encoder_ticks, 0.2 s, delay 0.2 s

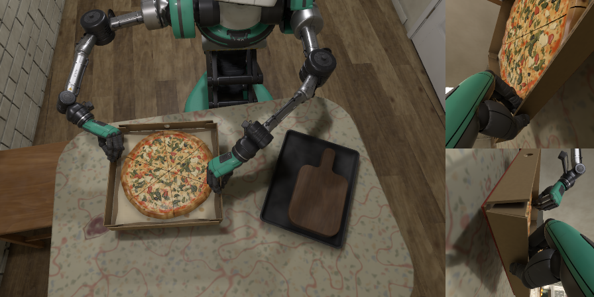R joints 32 83 -9 83 -39 58 53, 611 -450 829, 76 9 -64, 0 99 13, 0, tips 16 37 124, 21 49 125, 3 50 124, -13 49 121, -28 49 109. L joints 110 7 -83 55 98 -47 -57, 730 -113 832, 50 -7 -87, 1 100 -7, 0, tips 15 -37 124, 20 -49 124, 4 -49 125, -13 -49 122, -27 -49 109. Torso joints 85. Camera 1021 -135 1725, -42 4 -90, 7 100 1
2416,2995,1951,2997,1605,2712,2651,0,16,37,124,21,49,125,3,50,124,-13,49,121,-28,49,109,3302,2126,1101,2672,3158,1518,1404,0,15,-37,124,20,-49,124,4,-49,125,-13,-49,122,-27,-49,109,85

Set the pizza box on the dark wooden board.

2589,2891,1837,3091,1433,2677,2798,0,19,70,107,19,31,116,5,45,120,-11,42,118,-27,50,109,3306,2304,1085,2823,3168,1525,1424,1,19,-71,106,19,-34,116,5,-40,120,-11,-44,119,-27,-49,109,86
